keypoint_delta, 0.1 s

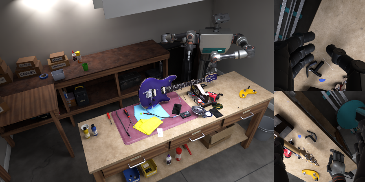R 502 991 1881, 0 100 0, 27 0 96, 126, tips 0 -75 145, 23 74 147, 0 74 147, -23 74 147. L 780 1225 1873, 2 100 -1, 71 -2 -71, 19, tips 0 22 145, 23 -16 146, 0 -16 146, -23 -17 147. Base. Camera 1331, -4 60 80, 100 7 0

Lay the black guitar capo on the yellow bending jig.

R500500499527500495474500505r500500500 L441510482497500501502500493t500497499i500501500m500501500r500502499 B500500500
